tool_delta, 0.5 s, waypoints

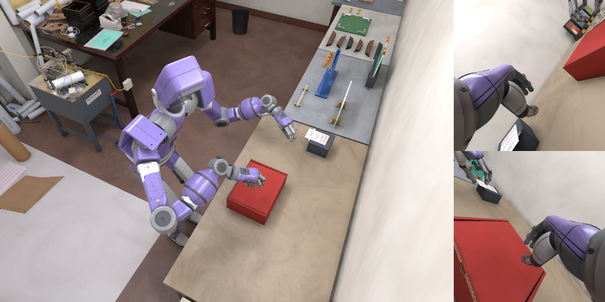R 132 1117 732, 34 94 -4, 94 -33 9, 24, tips 15 27 124, 24 66 125, 6 66 126, -10 40 66. L 332 1137 1030, 46 76 -46, -26 61 75, 35, tips 15 -22 124, 23 -72 126, 6 -72 125, -10 -41 66. Base. Camera 1269, 0 77 64, 100 -1 0

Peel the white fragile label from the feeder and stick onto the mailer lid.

R500500500500500500499t500500500i500499500m500500500r500500500 L382578536505480438501t500501500i500500500m500500500r500500500 B500500500
